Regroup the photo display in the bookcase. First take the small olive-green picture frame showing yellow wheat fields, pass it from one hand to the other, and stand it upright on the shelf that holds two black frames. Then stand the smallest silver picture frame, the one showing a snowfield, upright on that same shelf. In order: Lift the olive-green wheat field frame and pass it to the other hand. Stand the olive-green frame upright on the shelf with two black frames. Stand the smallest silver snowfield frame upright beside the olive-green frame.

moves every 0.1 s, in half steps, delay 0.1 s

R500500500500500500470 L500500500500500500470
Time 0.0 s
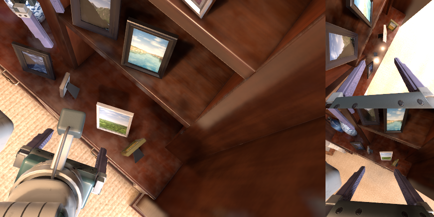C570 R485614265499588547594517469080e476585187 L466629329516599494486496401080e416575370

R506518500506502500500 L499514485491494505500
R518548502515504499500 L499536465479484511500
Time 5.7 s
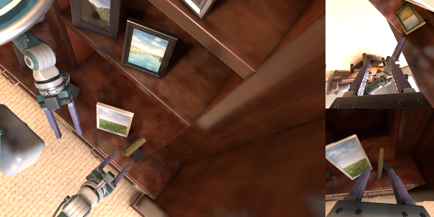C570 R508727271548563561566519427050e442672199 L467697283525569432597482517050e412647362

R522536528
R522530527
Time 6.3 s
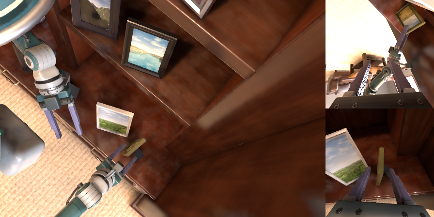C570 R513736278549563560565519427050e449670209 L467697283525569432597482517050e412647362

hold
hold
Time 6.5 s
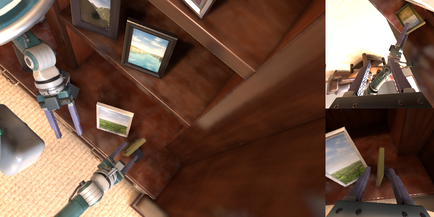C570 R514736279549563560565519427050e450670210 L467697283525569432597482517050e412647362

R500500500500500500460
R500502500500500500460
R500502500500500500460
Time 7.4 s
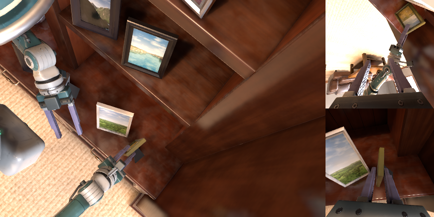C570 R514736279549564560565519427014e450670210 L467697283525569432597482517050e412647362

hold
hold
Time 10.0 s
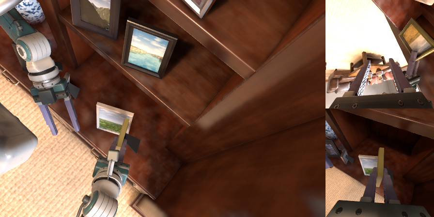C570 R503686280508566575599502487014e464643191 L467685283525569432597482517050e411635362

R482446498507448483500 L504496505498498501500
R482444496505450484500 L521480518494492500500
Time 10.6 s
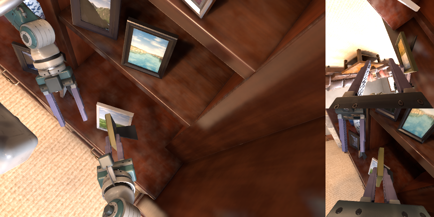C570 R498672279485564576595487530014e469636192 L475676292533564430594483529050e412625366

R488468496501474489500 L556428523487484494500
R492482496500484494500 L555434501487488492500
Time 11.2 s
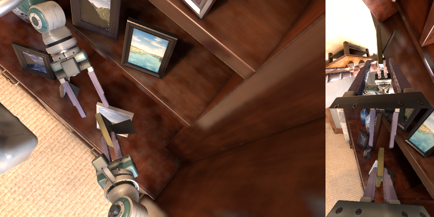C570 R496668278479565574589481541014e471634193 L490664290544555429589482541050e417629365

L522522465
L518520473
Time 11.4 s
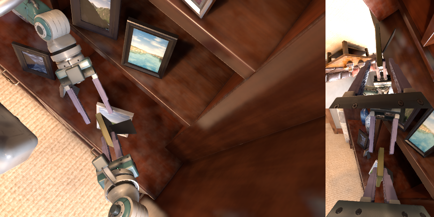C570 R496668278479565573589481541014e471634193 L491665287544555429589482541050e419634362

L512516479500500500460
L507512489500500500460
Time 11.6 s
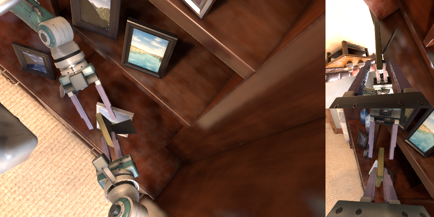C570 R496668278479565574589481541014e471634193 L493667285544555429589482541049e421637360

L503506495500500500460
L502500499500500500460
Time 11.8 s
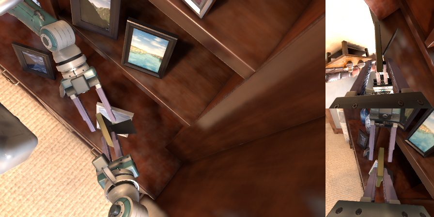C570 R496668278479565574589481541014e471634193 L493668285544555429589482541031e421637359

L500498500500500500464
hold
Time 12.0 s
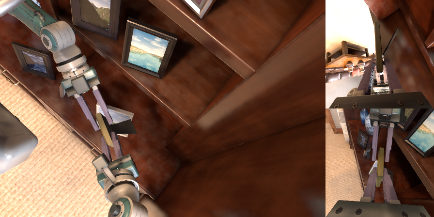C570 R496668278479565574589481541014e471634193 L493667285544555429589482541014e421637359

L500500500
hold
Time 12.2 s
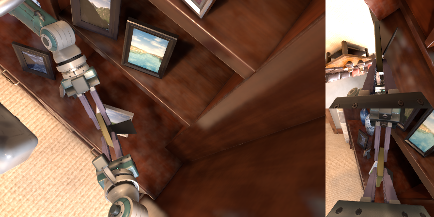C570 R496668278479565574589482541014e471634193 L493668285544555429589482541014e421637359

hold
hold
R500500500500500500531
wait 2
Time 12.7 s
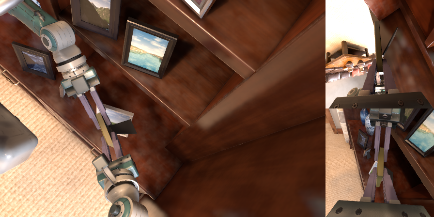C570 R496668278479565573589482541014e471634193 L493668285544555429589482541014e421637359

hold
hold
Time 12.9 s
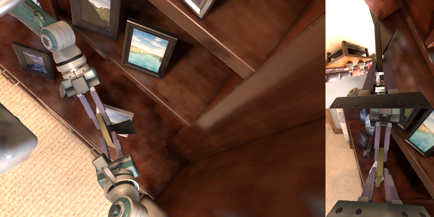C570 R496668278479565574589482541032e471634193 L493668285544555429589482541014e421637359

hold
hold
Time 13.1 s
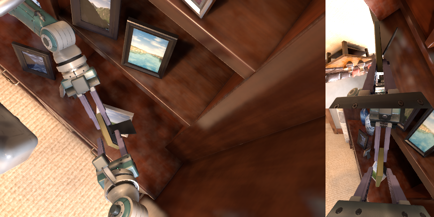C570 R496668278479565574589482541045e471634193 L493668285544555429589482541014e421637359

hold
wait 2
R505486484
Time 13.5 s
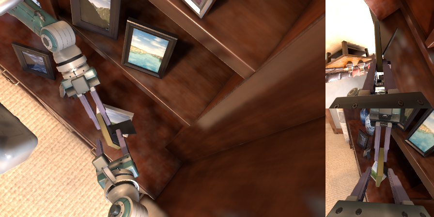C570 R496668278479565574589482541045e471634193 L493668285544555429589482541014e421637359

R509470465
R513458451
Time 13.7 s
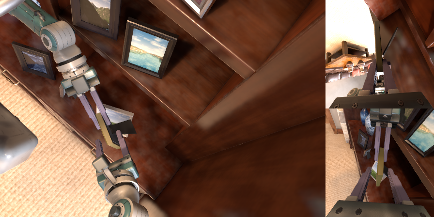C570 R497666275479565573589482541045e471632191 L493668285544555429589482541014e421637359

R514454447 L503498501500498500500
R511456444501502497500 L511486509492488503500
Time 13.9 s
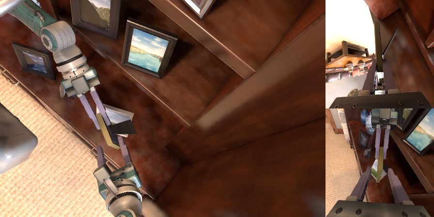C570 R498660269480565574589481541045e471630188 L493668285544555429589482542014e421637359

R511458439 L525470517485476505500
R509466446 L541456520478466510500
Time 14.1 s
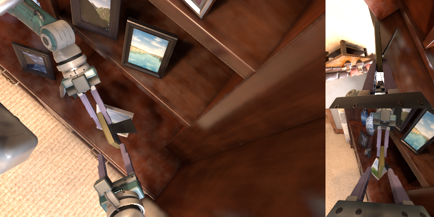C570 R499657265481565574590480540045e470628183 L495665286548553430587485548014e421637360

R513470458 L551446519477458512500
R509482476 L560438509477454514500
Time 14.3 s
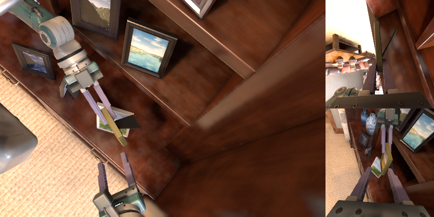C570 R500654260481564574589480540045e469627181 L499661288554550432580493559014e421638359

R505492490 L565432499482452516500
L566432490486450515500
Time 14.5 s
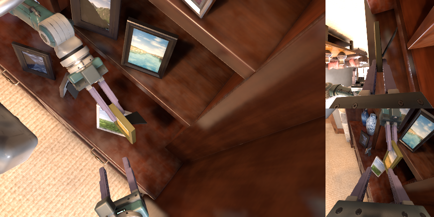C570 R500653259481565574589480540045e469626181 L507653288563550441567502574014e425640356

L562434490488448515500
L552442493489446510500
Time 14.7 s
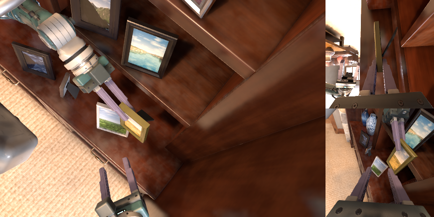C570 R501653259481565574589480540045e469626181 L511649287569551448557506582014e433644351

L544448500490446508500
L536456507492444503500
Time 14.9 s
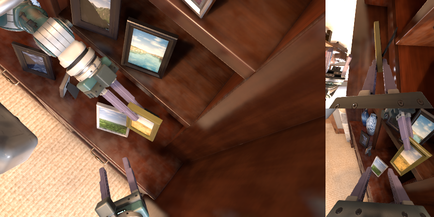C570 R501653259481565574589480540045e469626181 L516643287577552462538511592014e440645345

L530460515492444503500
L536466526492444501500
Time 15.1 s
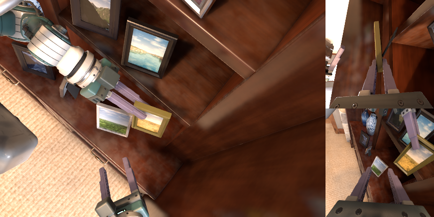C570 R501653259481565574589480540045e469626181 L519639288582551476520513597014e446646338

L549474538492446503500
L567484556494446502500
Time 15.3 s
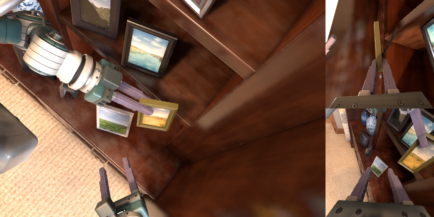C570 R501653259481565574589480540045e469626181 L524637292585552490503515599014e451645333

L582490569494448502500
L591498577496454501500
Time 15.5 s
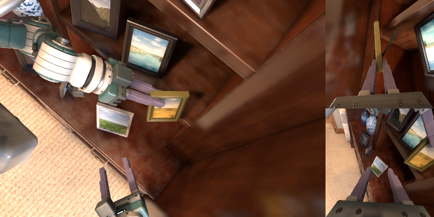C570 R501653259481565574589480540045e469626181 L530636297585552500490517598014e455643329

L593502581496458501500
L593506581497462503500
